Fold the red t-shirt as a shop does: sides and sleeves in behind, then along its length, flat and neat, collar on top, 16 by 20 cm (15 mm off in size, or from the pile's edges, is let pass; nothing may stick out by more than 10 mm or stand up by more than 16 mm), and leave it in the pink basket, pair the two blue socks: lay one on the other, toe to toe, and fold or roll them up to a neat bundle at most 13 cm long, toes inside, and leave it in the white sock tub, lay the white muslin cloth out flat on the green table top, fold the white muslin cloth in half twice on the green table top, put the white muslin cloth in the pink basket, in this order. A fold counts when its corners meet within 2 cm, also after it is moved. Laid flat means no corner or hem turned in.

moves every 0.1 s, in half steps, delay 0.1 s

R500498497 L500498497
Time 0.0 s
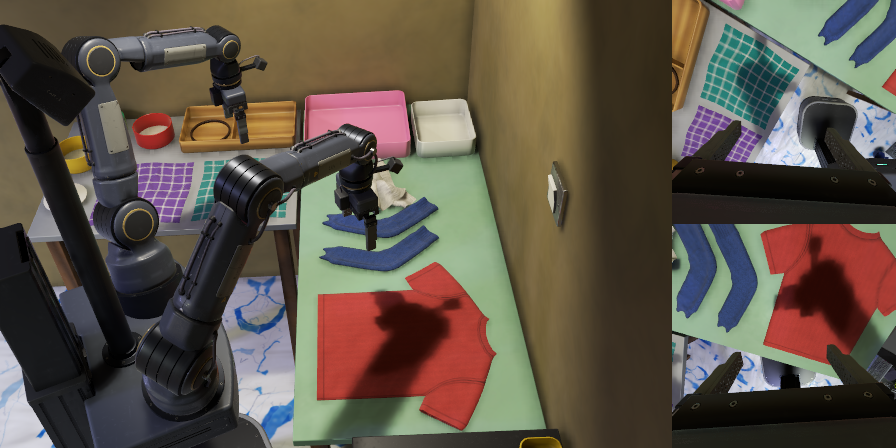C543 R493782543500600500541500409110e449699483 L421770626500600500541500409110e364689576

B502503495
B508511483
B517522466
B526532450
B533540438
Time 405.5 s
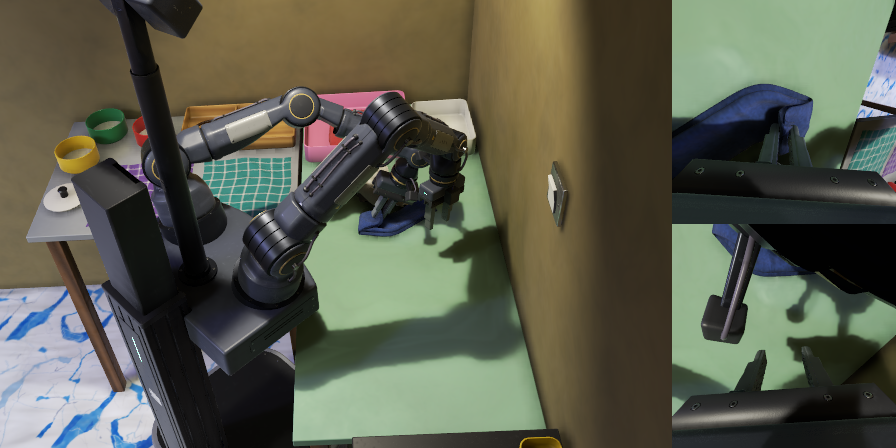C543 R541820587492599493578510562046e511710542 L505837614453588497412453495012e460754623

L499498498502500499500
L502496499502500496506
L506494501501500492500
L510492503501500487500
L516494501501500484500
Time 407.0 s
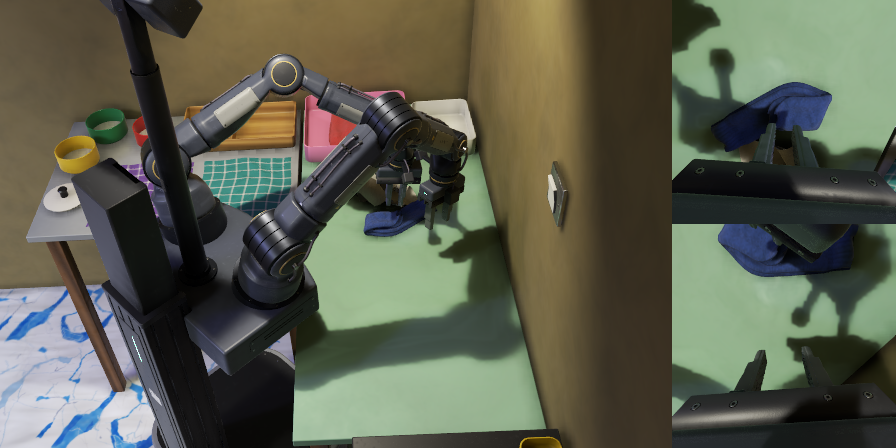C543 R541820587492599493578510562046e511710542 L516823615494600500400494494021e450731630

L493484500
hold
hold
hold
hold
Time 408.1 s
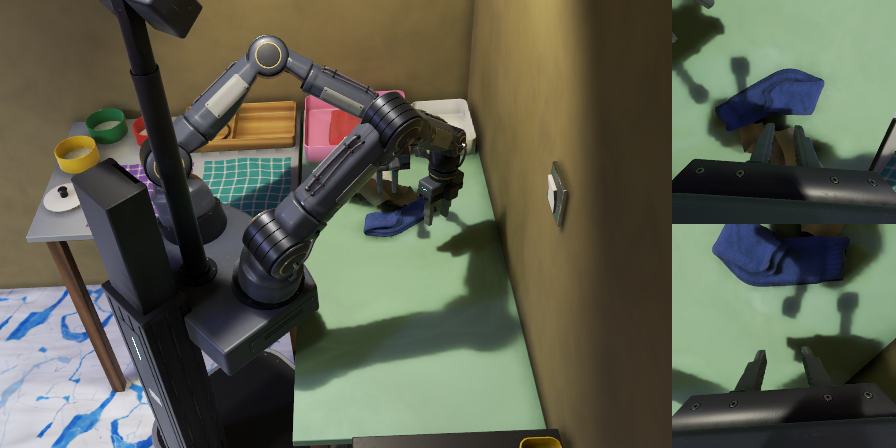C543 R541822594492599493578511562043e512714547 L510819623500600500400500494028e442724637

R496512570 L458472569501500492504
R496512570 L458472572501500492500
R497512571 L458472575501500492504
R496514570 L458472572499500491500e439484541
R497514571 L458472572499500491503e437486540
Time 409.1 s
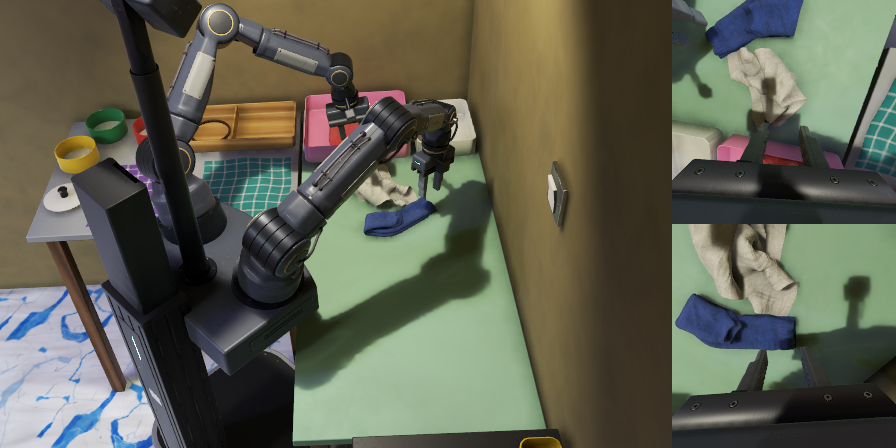C543 R540828627492599493577510563043e511732570 L492806656514599500401514494039e413714652

L495496506
hold
R500498497
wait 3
L500500497
hold
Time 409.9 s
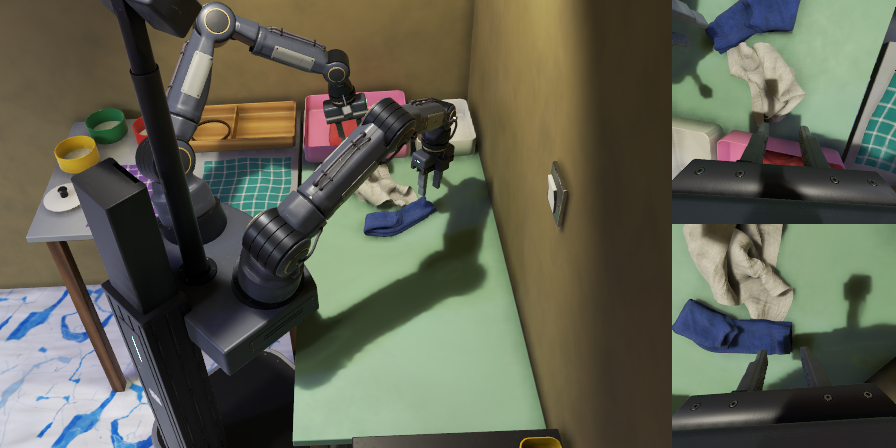C543 R540828628492599494577510563043e511733571 L492806657514599501401514494039e413713653

hold
hold
R499504498 L481498501
R499512498 L461498504
R498520497 L440496509
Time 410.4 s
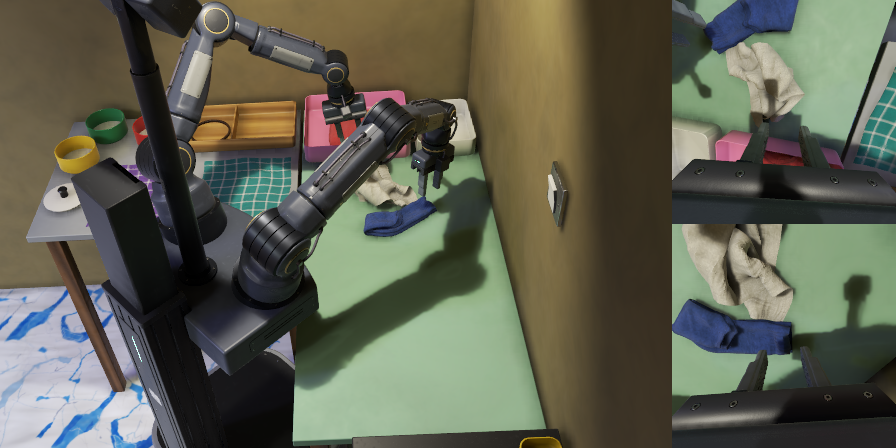C543 R540829628492599494577510563043e511733571 L488806657514599501401514494039e410712653

R498526497 L427496511
R498530497 L413498513
R498532497 L407498515
R499530498 L409498514
R498528497 L416498513
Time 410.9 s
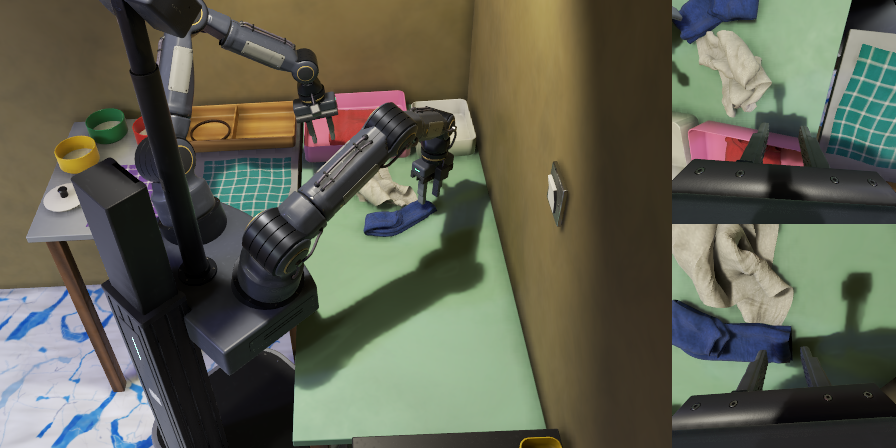C543 R540837627492599494577510563043e512738572 L467806661515599501401515494039e393705651

R499522498 L433498509
R499516498 L453498507501500502500
L474498501
L490500500
hold
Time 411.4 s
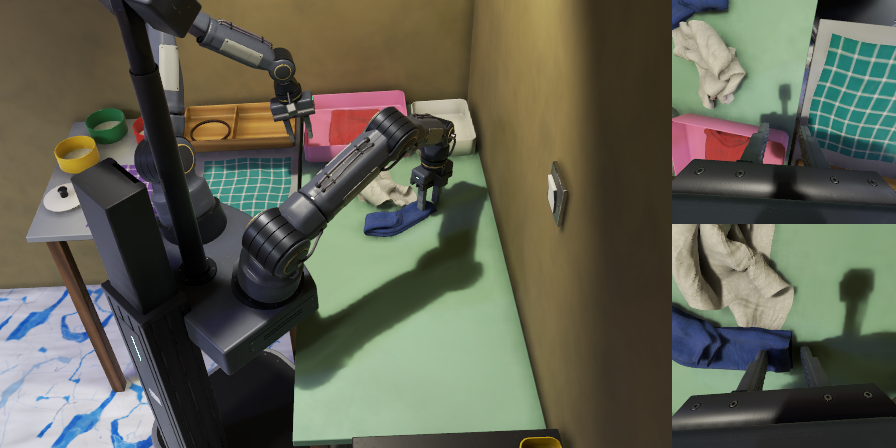C543 R540841627492599494577510563043e513740573 L457806662514599501401514494039e386702649

hold
L499498498
R499500498
R499504498
R498506497
R498506497
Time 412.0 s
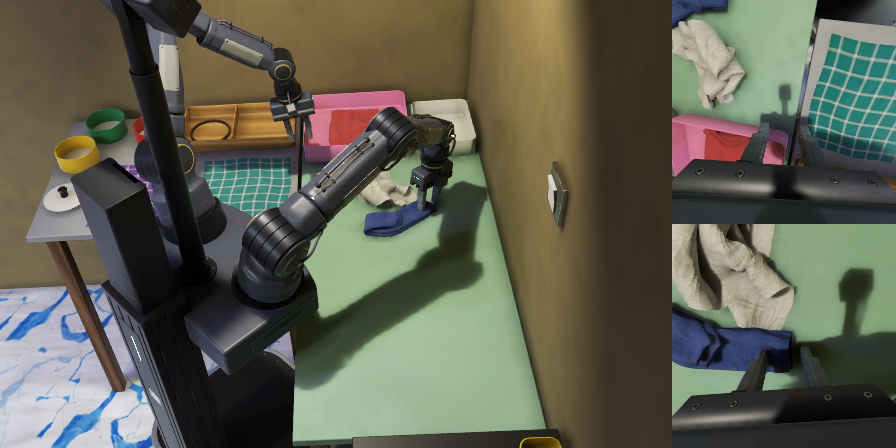C543 R540842627492599494577510563043e513741573 L457806662514599501401514494039e386702649

R499504498
R499504498
R500504497
R498504497
R498506497
hold
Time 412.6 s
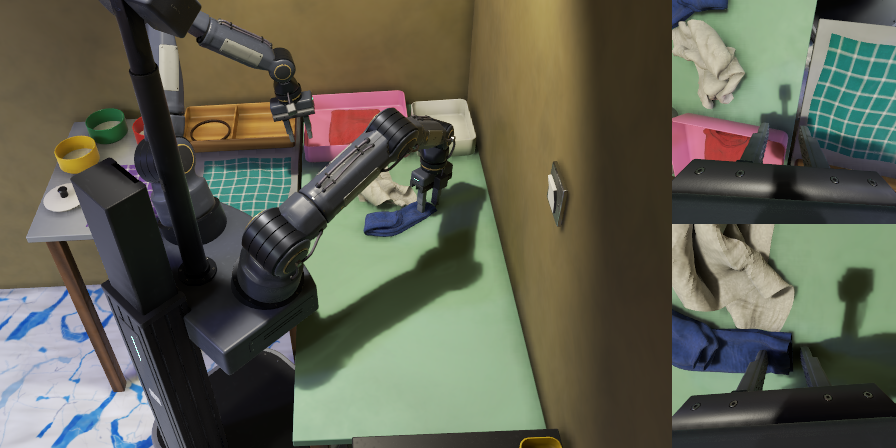C543 R540843627492600494577510563043e513741573 L457806662514599501401514494039e386702649

R498506497498500501500
hold
hold
R498506497498500501496
R497504495498502501500
R495504493497502502492
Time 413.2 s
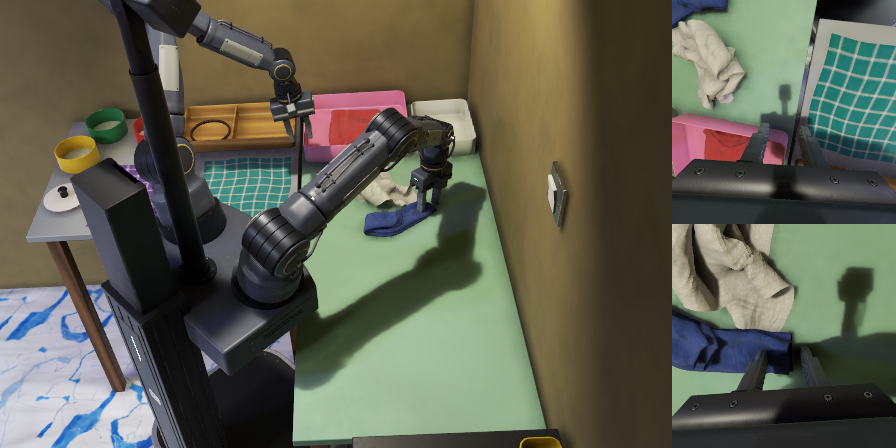C543 R540843627492600494577510563039e513741573 L457806662514599501401514494039e386702649

R494504492
R493504493498500504496
R491504491
R491504491496500505495
R490504490
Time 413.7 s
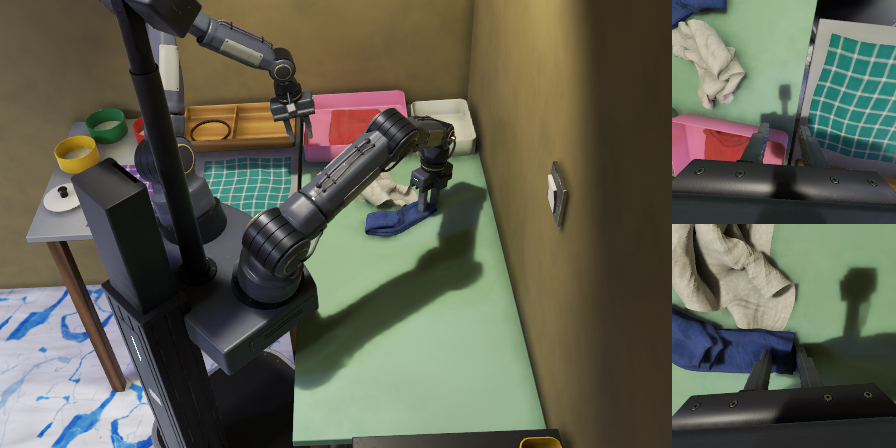C543 R539843626491599493577512562027e513741573 L457806662514599501401514494039e386702649

R491504491495500503494
R491504491495500503500
R493504493496500505496
R491504491496500505500
R491504491495500506496
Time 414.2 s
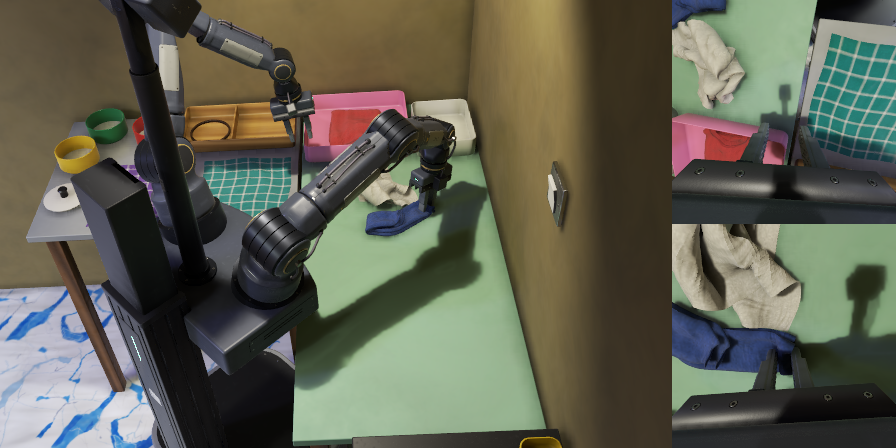C543 R538843626488599490577516562018e513742574 L457806662514599501401514494039e386702649

R491504491495500506500
R493504493495500506496
R491504491495500506500
R493502493495498506497
R491502491496498505500
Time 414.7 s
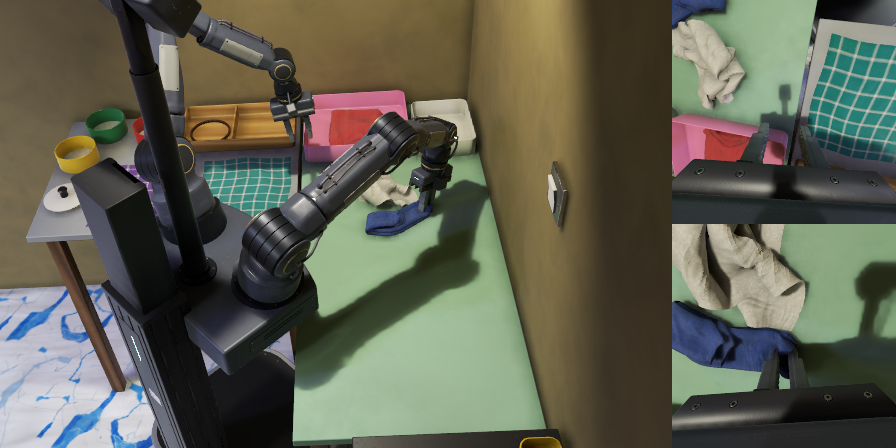C543 R537843625483598486576522561007e513745574 L457806662514599501401514494039e386702649

hold
R494504495
hold
hold
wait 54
R498496497502502499500
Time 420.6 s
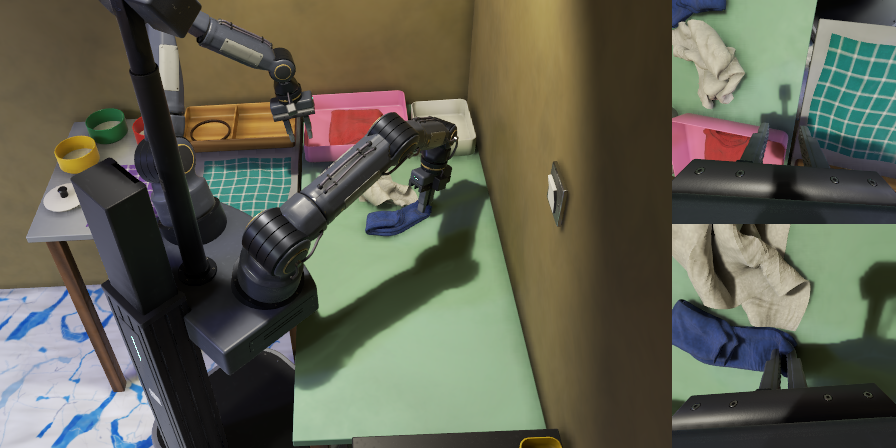C543 R537843624483597486576523561007e513745574 L457806662514599501401514494039e386702649

R495490496502504496500
R494482495503506493500
R492474496505506489500
R488468494506508488500
R483466493508508487500
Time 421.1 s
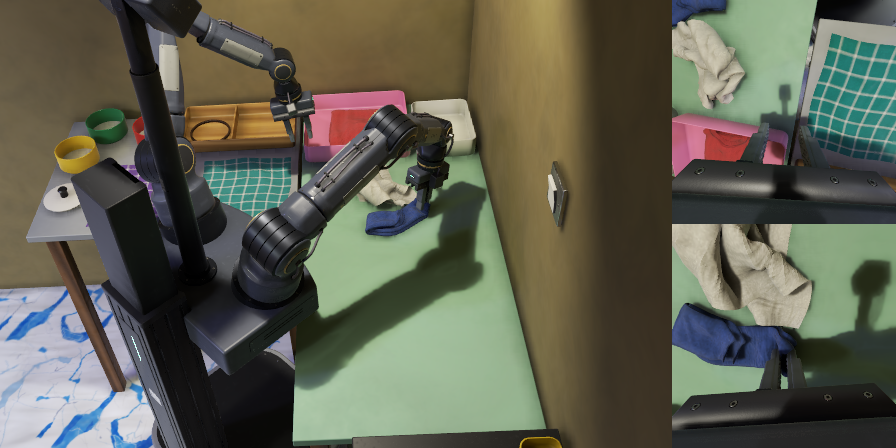C543 R535838623489599490580515558007e511736572 L457806662514599501401514494039e386702649

R479468491507510485500
R477472489507510485500
R475476489507510485500
R472478488508510484500
R469480488508510484500
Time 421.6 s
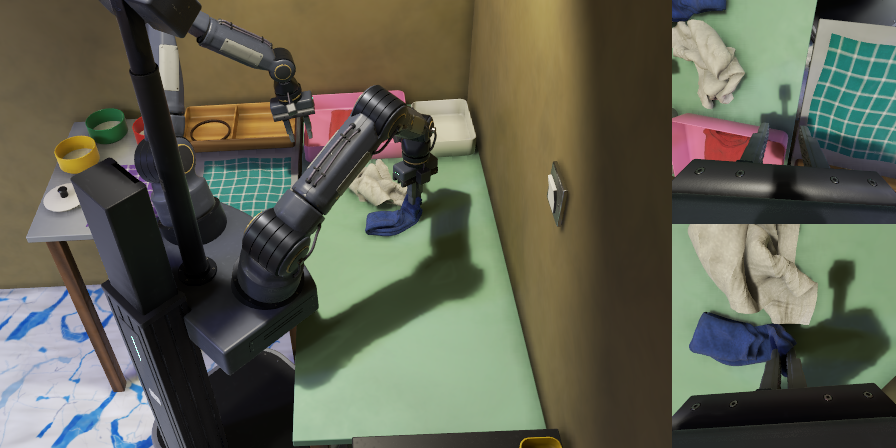C543 R529831621502600497586500551007e504721568 L457806662514599501401514494039e386702649

R471484487508510484500
R468488486507510483500
R467492484507510483500
R464496484507510483500
R465500486509512481500
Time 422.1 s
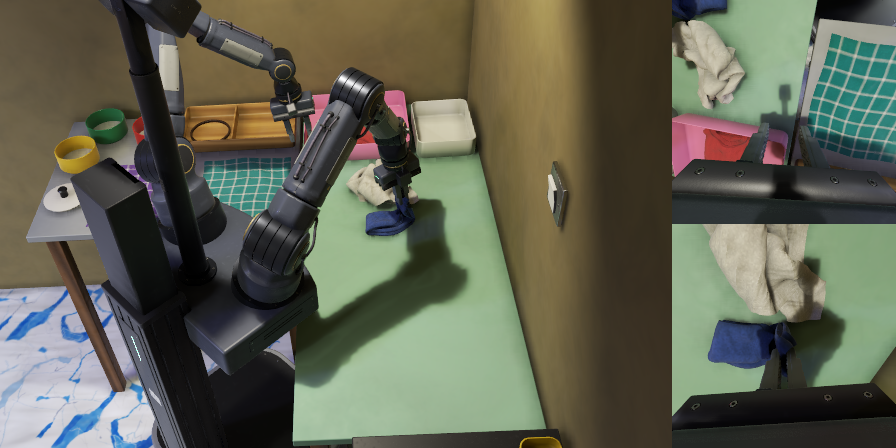C543 R521829618517599503589483542007e492711569 L457806662514599501401514494039e386702649

R465504486510512480500
R468506486509514479500
R471512487509514479500
R475514489511514477500
R481516491509514479500
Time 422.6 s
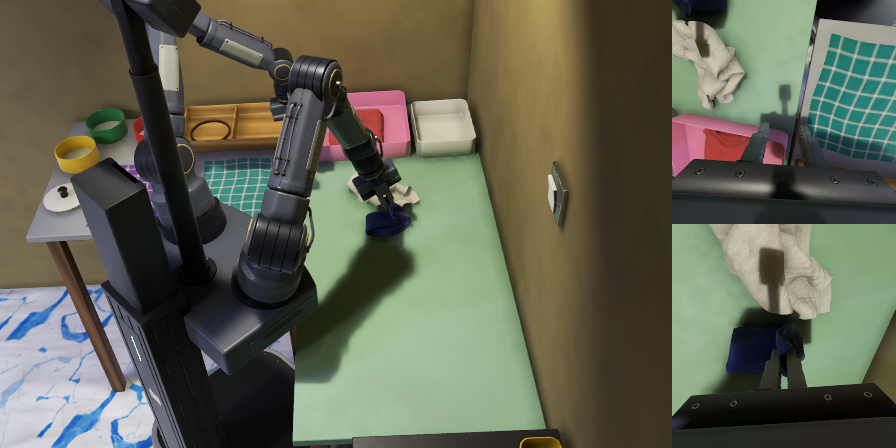C543 R513832615536593508588463529007e469708580 L457806662514599501401514494039e386702649

R488516494510512480500
R494514495508510484500
R497510495506508488500
hold
hold
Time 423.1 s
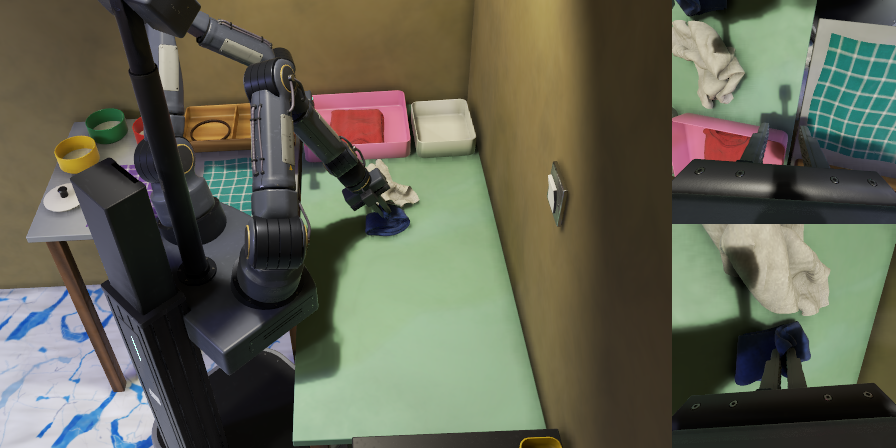C543 R511835614548587511585451519007e449715589 L456806663514599501401514494039e386702649

hold
hold
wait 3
R493496497500500497500
R487494495
R483494493
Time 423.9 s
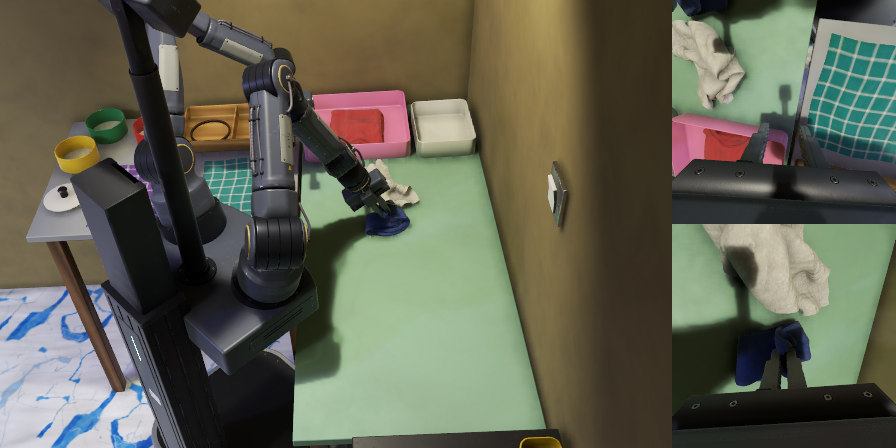C543 R510834614549587511584450519007e446716589 L457806663514599501401514494039e386702649

R485498493
R484502494
R485504493
R490502493
R497500495
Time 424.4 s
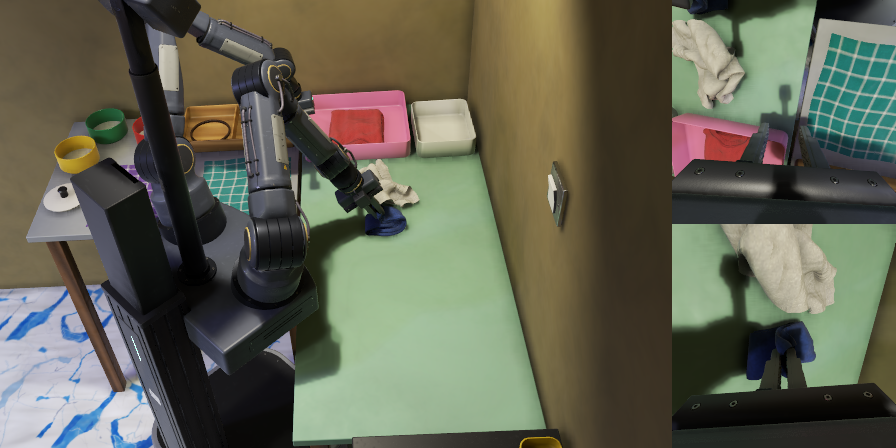C543 R506835613549587511584450519007e443716589 L457806663514599501401514494039e386702649

hold
hold
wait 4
R500500497502500499507
hold
hold
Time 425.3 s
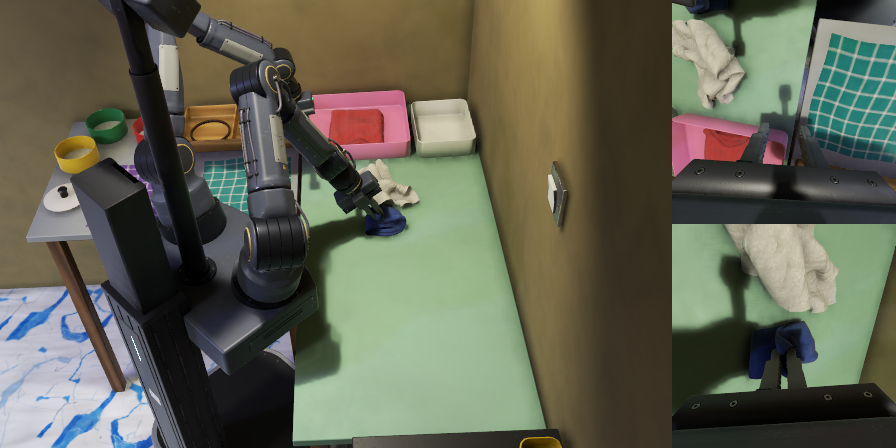C543 R506835613549586511584449519007e442716589 L457806663514599501401514494039e386702649

hold
hold
hold
R499498498501500502504
R498496497501498504500
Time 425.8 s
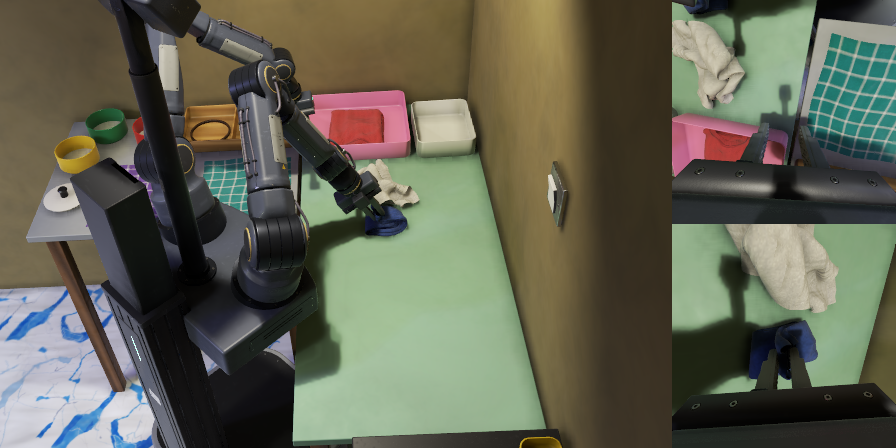C543 R506835613549586511584450519018e442716589 L457806663514599501401514494039e386702649

R495492496499498506504
R489490495497500507500
R484490494497500510504
R480492492498500514500
R476492490498500514500
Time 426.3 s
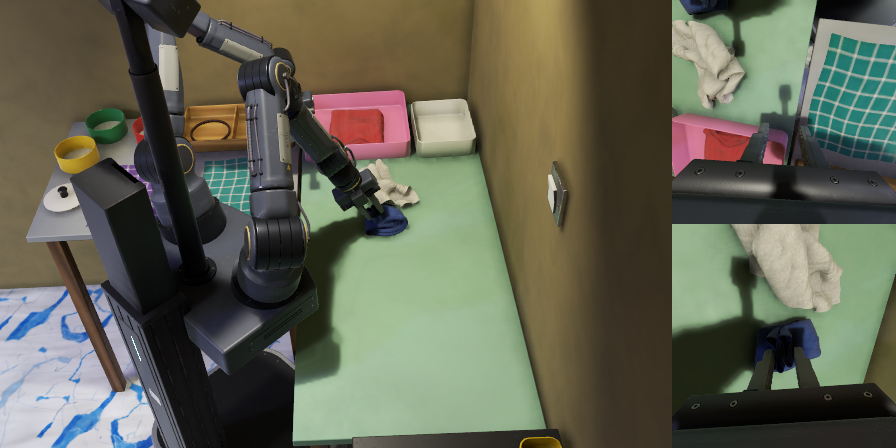C543 R503833612542590510588457520026e450710584 L456806663514599501401514494039e386702649

R473492490498500514500
R473490493498500514508
R473484493496500515500
R478476494498502514512
R487468495498504511500
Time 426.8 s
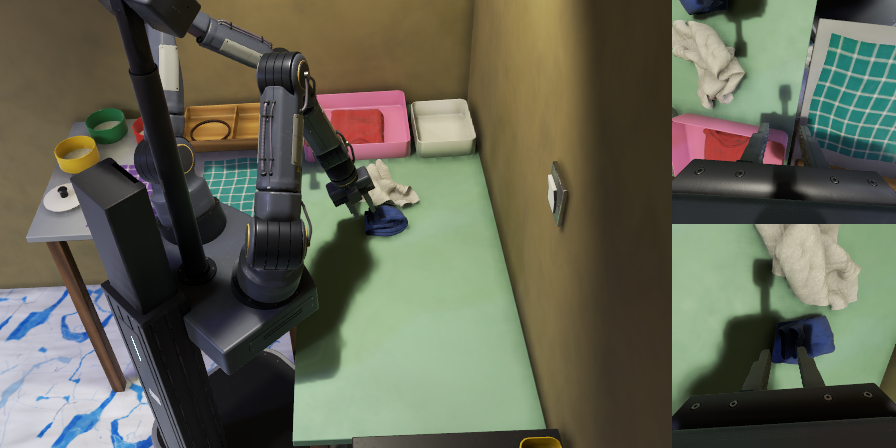C543 R497829610531595507593468521046e461703577 L457806663514599501401514494039e386702649

R500462497498506511510
R516462501497508510500
R521472502499508508500
R513486501
hold
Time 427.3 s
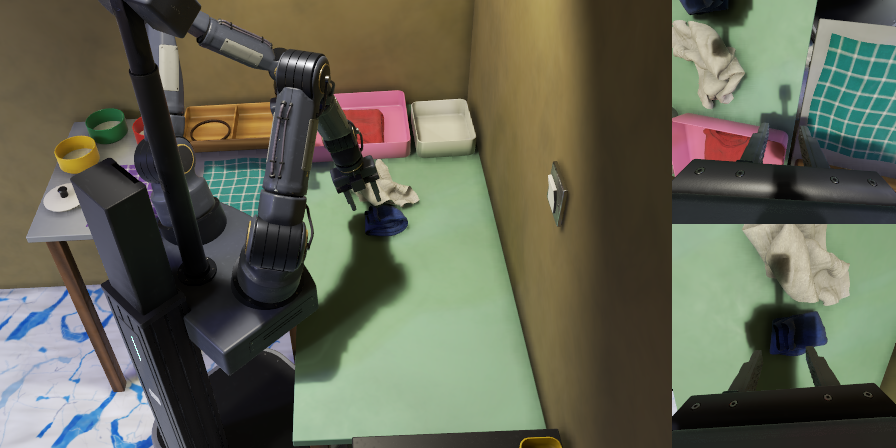C543 R499822611524597505596476516056e470699568 L457806662514599501401514494039e386702649

hold
hold
hold
R506510501499502498500
R512522503
R518538504500502497500
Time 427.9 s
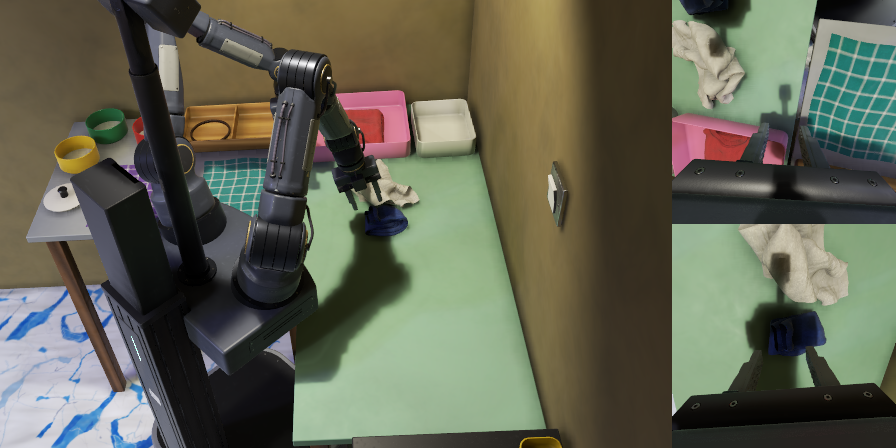C543 R500824611524597504596475516056e470701571 L457806662514599501401514494039e386702649

R517546503500504497500
R508552501
R500552500
R496544498
R496532498
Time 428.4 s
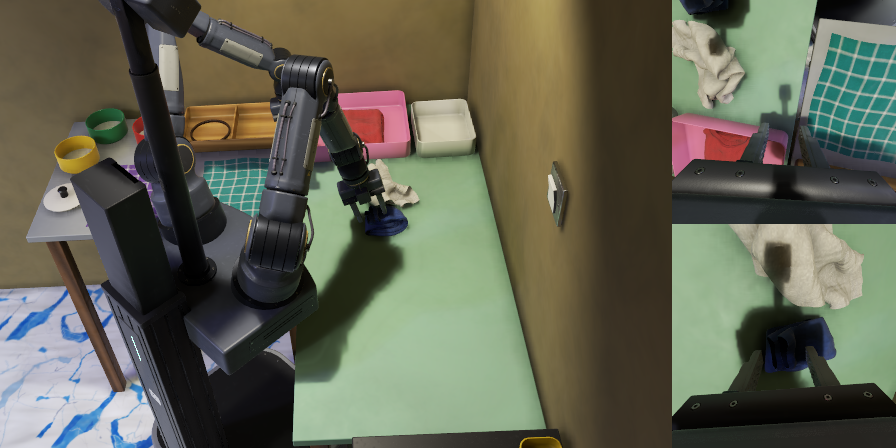C543 R502837612526597503596474514056e470709581 L457806663514599501401514494039e386702649

R498518497
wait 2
R499498498
hold
R499500498
R499502498
R502502499
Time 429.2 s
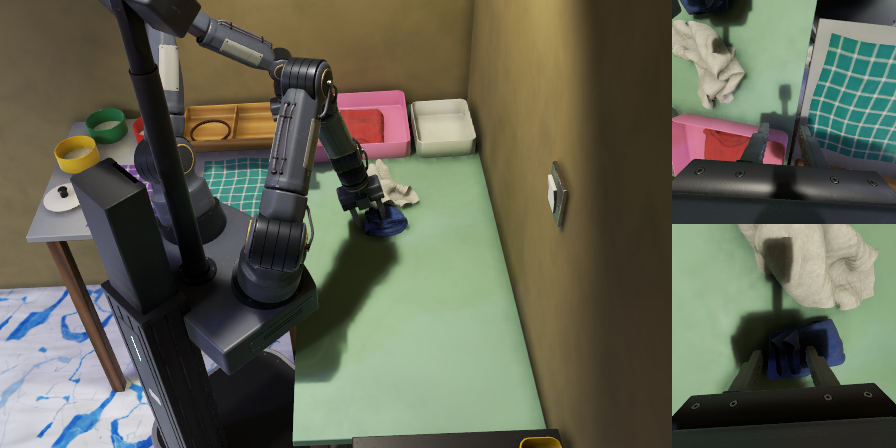C543 R502839612526597503596474514056e470711583 L457806662514599501401514494039e386702649

R502502499
R502502499
R500504497
R500504497
R500504497
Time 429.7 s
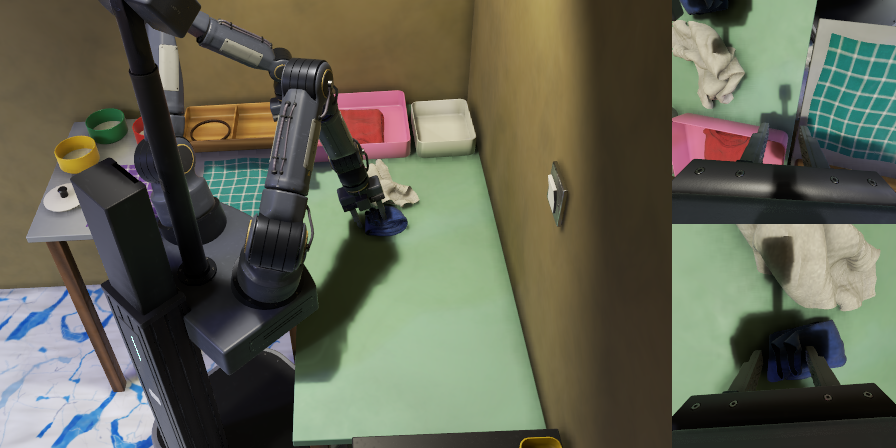C543 R502840612526597504596474514056e470712583 L457806662514599501401514494039e386702649

hold
R502502499
R500502497
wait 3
R500502497502500499496
R500502497500500497500
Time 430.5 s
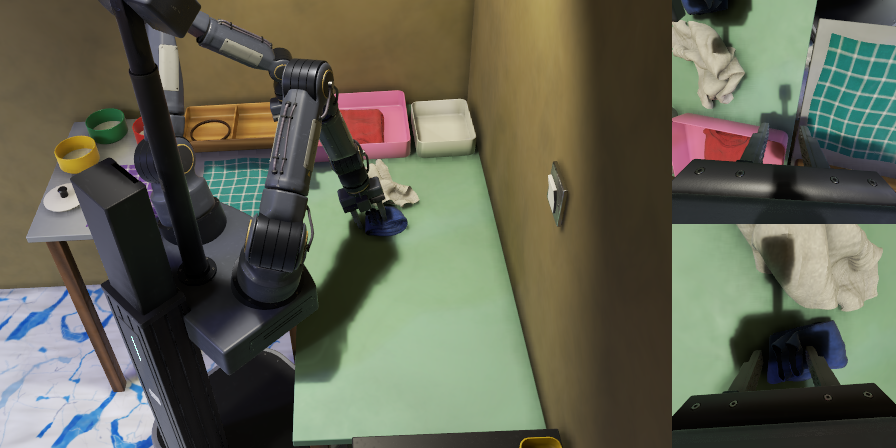C543 R502841612526597504596474514056e470712584 L457806662514599501401514494039e386702649

R503502498499500496492
R504500499501500494500
R507500500501500494496
R506500498501500494500
R506500498503500493494
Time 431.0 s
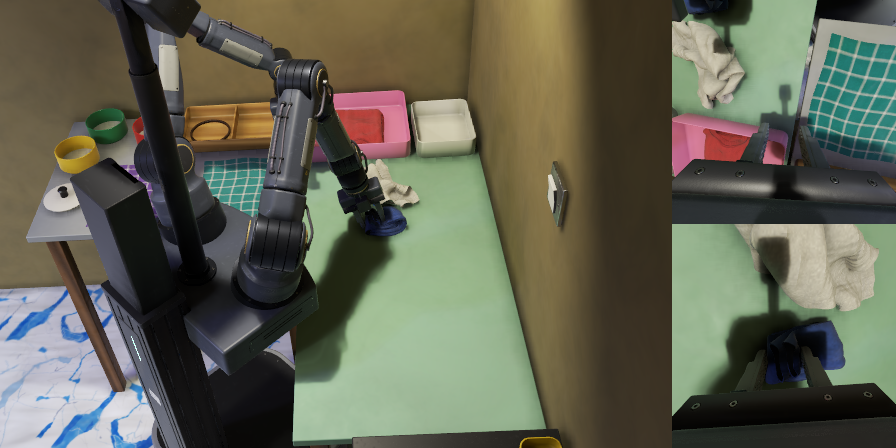C543 R503841612529596504595471514044e467713585 L456806662514599501401514494039e386702649

R504500499503500493500
R504498499501498492497
R504500499501500492500
R506500498501500492495
R506500498501500492500
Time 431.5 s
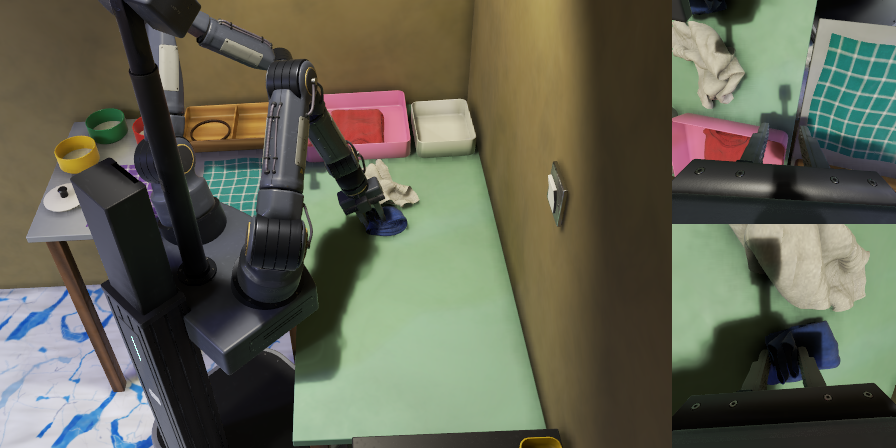C543 R504841613535593505592464513031e459715588 L456806662514599501401514494039e386702649

R506498498501500492496
R504500499502500489500
R503500498502500489496
R503500498502500486500
R506498498502500486496
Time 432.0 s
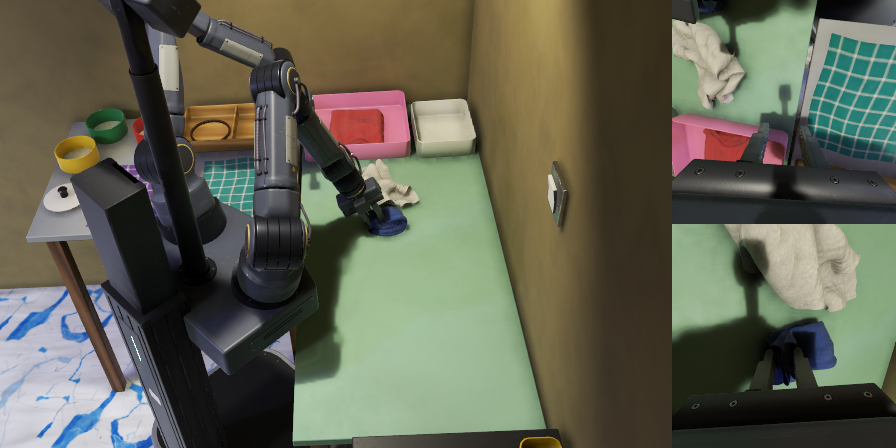C543 R506841613543590506589456513023e448719591 L456806663514599501401514494039e386702649

R507498500501500487500
R504498499501500492495
R504498499
R503498498502500499496
R504498499
